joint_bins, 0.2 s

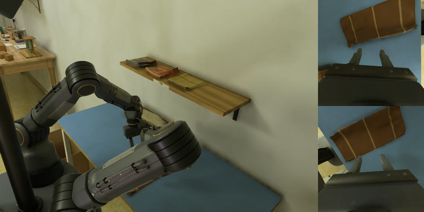R joints 31 37 50 123 -64 45 -9, 403 -129 77, 16 16 -97, 94 -32 10, 56. L joints -58 61 -62 101 -121 -55 44, 465 30 76, 5 -26 -96, -94 31 -13, 54. Torso joints 523. Base. Camera -75 -664 784, 60 64 -48, 75 -66 6

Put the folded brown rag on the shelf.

141 141 136 112 142 139 80 129 123 131 126 133 133 126 151 134 128 128 128 128
